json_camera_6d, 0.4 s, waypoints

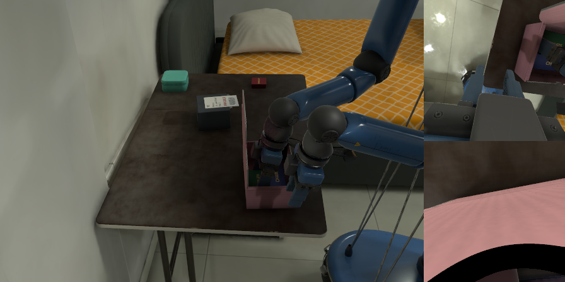R 131 108 1221, -21 80 56, 2 -57 82, 83. L 191 124 1026, -16 70 69, 2 -70 72, 34. Camera 828, -4 -82 -57
{"right": {"position": [0.131, 0.108, 1.221], "rotation": [-0.978, -0.184, -0.101, 0.023, -0.573, 0.819], "gripper": 0.083}, "left": {"position": [0.191, 0.124, 1.026], "rotation": [-0.987, -0.126, -0.098, 0.018, -0.698, 0.715], "gripper": 0.034}}

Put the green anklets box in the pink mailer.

{"right": {"position": [0.131, 0.126, 1.233], "rotation": [-0.976, -0.190, -0.103, 0.023, -0.568, 0.823], "gripper": 0.094}, "left": {"position": [0.191, 0.124, 1.027], "rotation": [-0.987, -0.126, -0.098, 0.019, -0.698, 0.715], "gripper": 0.034}}
